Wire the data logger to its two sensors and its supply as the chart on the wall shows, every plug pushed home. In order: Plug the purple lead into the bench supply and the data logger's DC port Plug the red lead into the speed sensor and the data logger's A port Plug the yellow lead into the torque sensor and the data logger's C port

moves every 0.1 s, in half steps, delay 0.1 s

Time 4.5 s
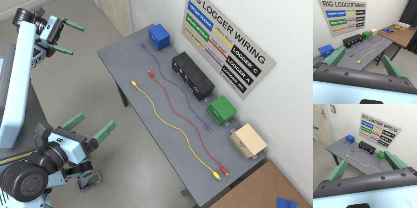C566 R457637297549542576585460467110e424654190 L415674399592531477472513405110e344726437

hold
B502498500
B506493501
B513487502
B519480503
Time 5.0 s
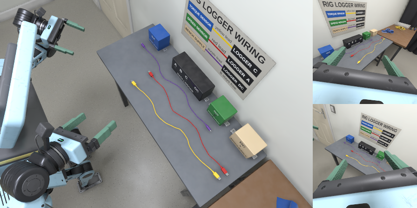C566 R460637297549542576585460467110e428653189 L417674398592531478473513405110e348726436

B525474504
B528470505
B531468505
B532466505
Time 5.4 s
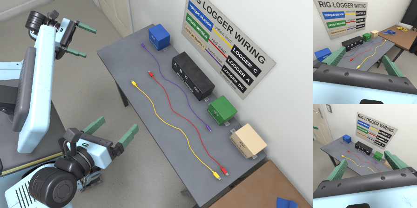C566 R480637294548542577586460468110e446653186 L436674394593531479474513404110e362726431

B533466505
B531468505
B528471505
B524475504
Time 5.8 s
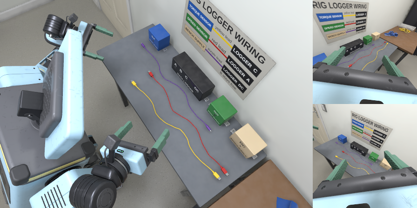C566 R497638291547542578587460469110e467654182 L451674391593532480475513404110e379726427

B519480503
B513486502
B507492502
hold
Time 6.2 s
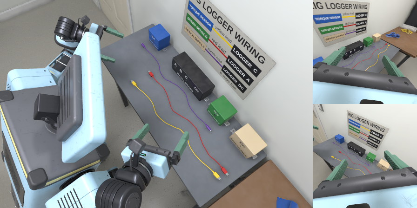C566 R506638290546542578587460470110e476654181 L460674390593532481476513404110e387726425

hold
hold
hold
hold
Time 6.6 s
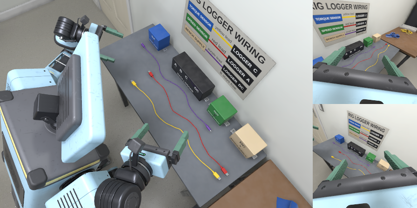C566 R505637290546542578587460470110e476654181 L459674390593531481476513404110e387726425

hold
hold
hold
Re490496498
Re482490497
